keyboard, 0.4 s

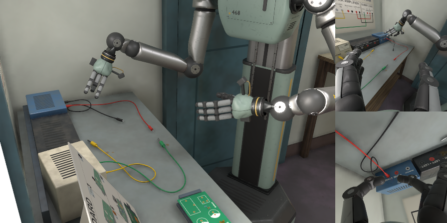R -323 575 1326, -46 86 -24, 15 -19 -97, 24, tips 0 -22 129, 23 102 129, 0 20 131, -23 103 129. L 146 484 1015, -84 17 52, 53 0 85, 126, tips 0 76 145, 23 -74 147, 0 -74 147, -23 -74 147. Base. Camera 691, 0 45 89, 100 0 0

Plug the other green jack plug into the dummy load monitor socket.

R> d87 r12 s69 k11 e16 l7
